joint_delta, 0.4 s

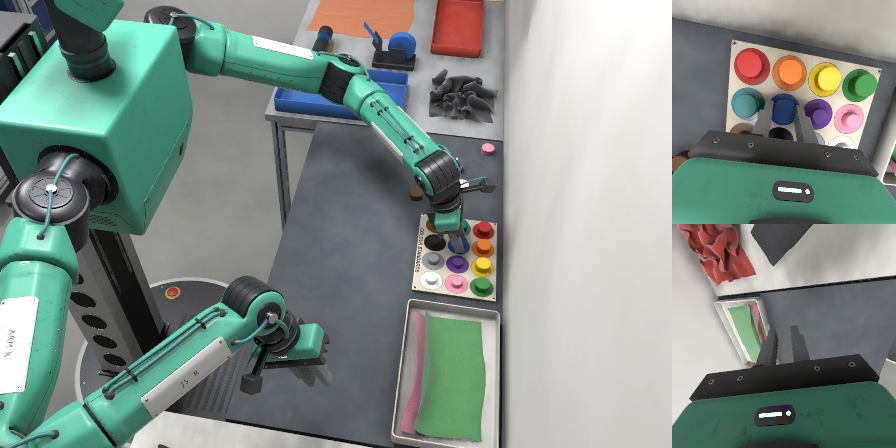R joints 71 75 -74 130 64 -77 -34, 511 -339 151, 42 1 -91, -91 -1 -42, 20. L joints 66 23 -73 78 51 -80 53, 735 106 27, 34 0 -94, 0 -100 0, 31. Torso joints 605. Base. Camera 637 -817 1092, -13 65 -75, 98 19 0

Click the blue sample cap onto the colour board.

R500498500498500499499500 L494498498493495508498493 B500500500
